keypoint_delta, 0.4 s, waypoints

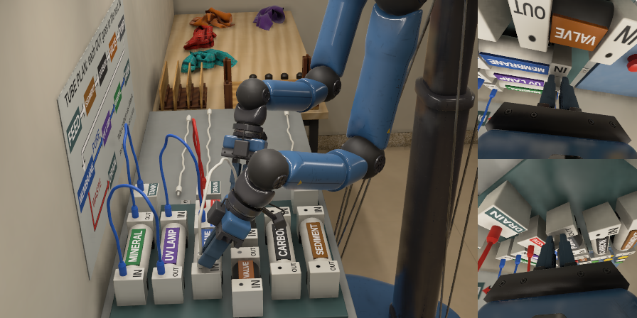R -21 748 1219, -17 86 -48, 96 5 -26, 13. L -82 748 976, -54 84 -4, 6 -2 -100, 13. Base. Camera 848, -1 48 88, 100 3 0

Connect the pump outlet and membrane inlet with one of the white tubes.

R493514497519504501495503510 L496515494505505522508504496 B500500500
